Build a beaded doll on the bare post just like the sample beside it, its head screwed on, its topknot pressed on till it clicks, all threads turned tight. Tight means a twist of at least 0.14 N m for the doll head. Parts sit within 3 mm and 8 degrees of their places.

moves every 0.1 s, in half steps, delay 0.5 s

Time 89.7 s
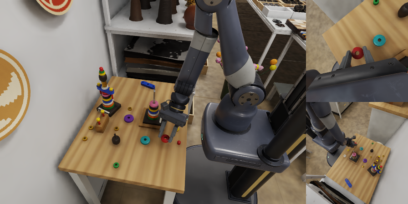C542 R517653357470581450414501552037e541523386

R478444576500462500500
R477458579500462500500
R477468579499462498500
R477476579499462498500
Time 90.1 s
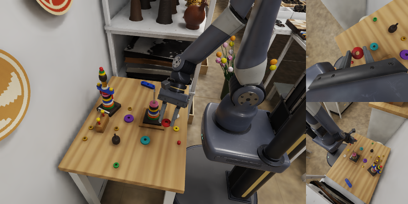C542 R515628363477581445408500538037e574511381

R478482576500462500500
R481492564500468500500
R486498551500476500500
R493500527500488500500
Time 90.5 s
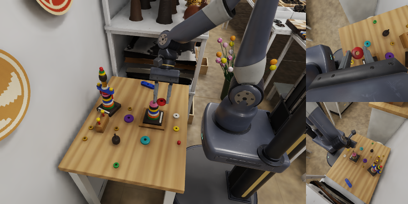C542 R511617380494581441401501511037e569512387

hold
hold
R502498499
R500500500
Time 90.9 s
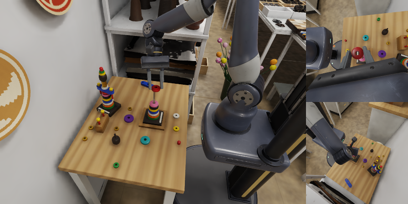C542 R507615393508580441401501489037e561515393

R500510500
R502520499500498500500
R502530499
R500538500
R500550500
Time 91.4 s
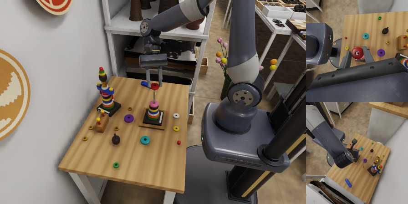C542 R506615395509580441401501485037e558517395

R503560501
R503560501
R502554499
R500540500
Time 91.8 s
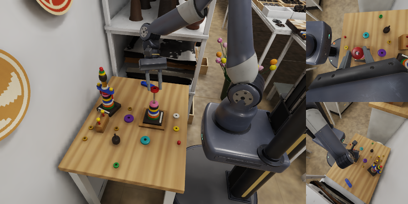C542 R506622395510580441401501484037e555519397

R501522502501500502512
R501508502
R502502499
hold
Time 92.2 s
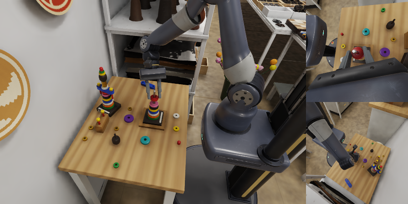C542 R506634395510580441401501484037e548523401

hold
hold
hold
hold
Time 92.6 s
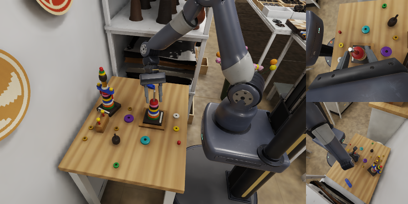C542 R506638395510580441401500484049e546524402

R502498499
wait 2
R500484513
R496468530
R495462546504496500500
R495470557507490501500
R496492568512482503500
R495516575517474503500
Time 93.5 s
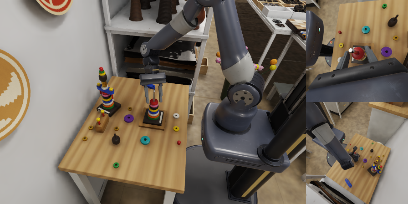C542 R506636396510580441401501484049e547524402

R494528573520472504500
R494532569519470507500
R496532568519470509500
R494532569520472511500
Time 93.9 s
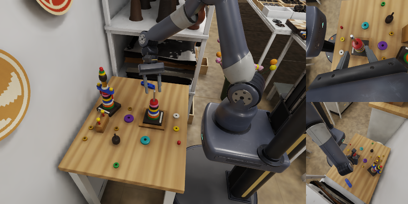C542 R505631408513584447403500477049e548524405

R494532569518470511500
R494532569518470511500
R492534570518470511500
R491532568517472514500
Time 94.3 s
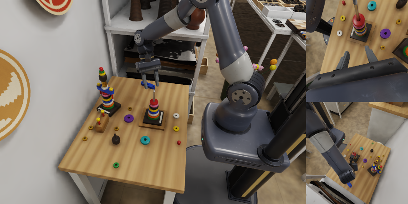C542 R503637422519590460409500458049e545527408

R492532570516472515500
R491530568516470515500
R489530567514470516500
R491528566512472517500
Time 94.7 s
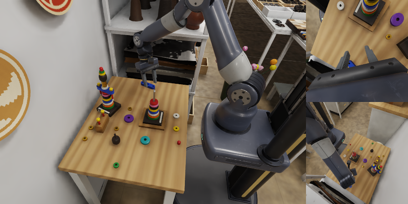C542 R502644438518596477421500439049e542531412

R493526556511476515500
R494520545509480511500
R496510524505490506500
hold
